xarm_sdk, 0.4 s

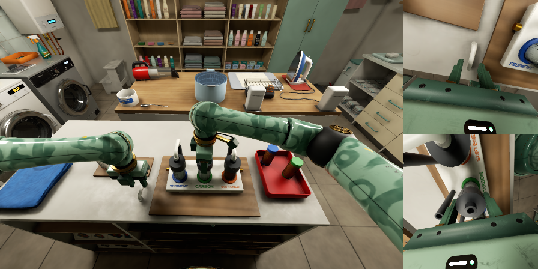R 435 -8 135, 0 0 -100, -100 8 0, 56. L 381 234 77, 1 0 -100, -1 -100 0, 35. Base. Head 0 45. Camera 124 1 590, 71 0 -71, 1 -100 0
right.set_servo_cartesian([435.4, -8.1, 135.5, -180.0, -0.1, -94.5])
right.set_gripper_position(436)
left.set_servo_cartesian([381.3, 233.8, 76.5, -180.0, -0.4, -0.5])
left.set_gripper_position(268)
base.move(0.0, 0.0, 0.0)
head.move(0.4, 45.0)

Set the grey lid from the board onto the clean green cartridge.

right.set_servo_cartesian([436.8, -8.0, 134.8, -179.6, 0.3, -151.0])
right.set_gripper_position(359)
left.set_servo_cartesian([381.9, 233.7, 76.2, -180.0, -0.4, -0.5])
head.move(0.3, 45.1)
